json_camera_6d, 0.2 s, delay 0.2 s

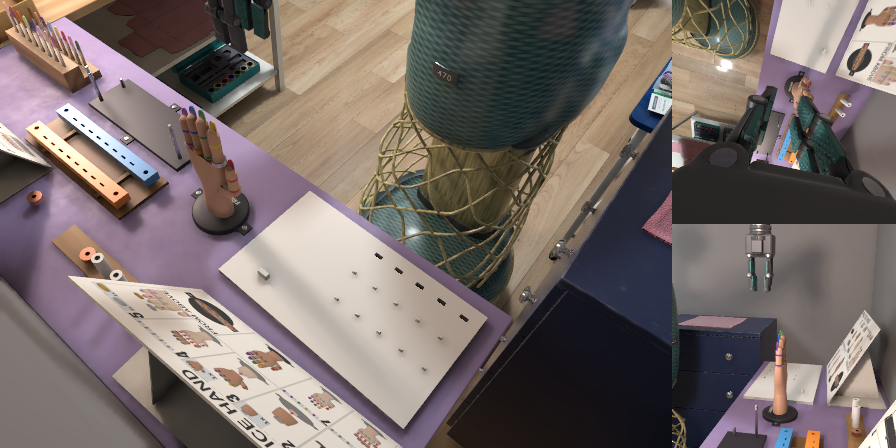R -127 -266 691, -2 57 82, -64 62 -45, 30. Camera 1628, 2 -57 -82
{"arm": {"position": [-0.127, -0.266, 0.691], "rotation": [0.769, 0.534, -0.351, -0.639, 0.621, -0.454], "gripper": 0.030}}

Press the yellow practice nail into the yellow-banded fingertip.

{"done": true}
